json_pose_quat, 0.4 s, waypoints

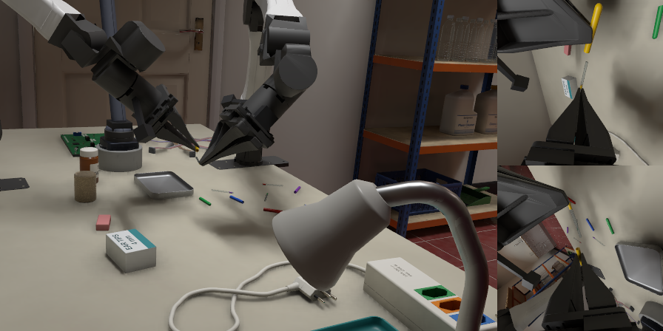R 285 41 116, 4 78 -62, -26 -59 -76, 5. L 361 30 110, -2 -72 -70, 26 67 -70, 2. Camera 1100 -347 339, -82 51 -27, 51 86 7
{"right": {"position": [0.285, 0.041, 0.116], "rotation": [0.434, -0.891, 0.126, 0.038], "gripper": 0.005}, "left": {"position": [0.361, 0.030, 0.110], "rotation": [0.042, 0.125, 0.912, -0.387], "gripper": 0.002}}

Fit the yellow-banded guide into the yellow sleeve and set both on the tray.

{"right": {"gripper": 0.000}, "left": {"position": [0.358, 0.030, 0.108], "rotation": [0.038, 0.124, 0.913, -0.387], "gripper": 0.000}}
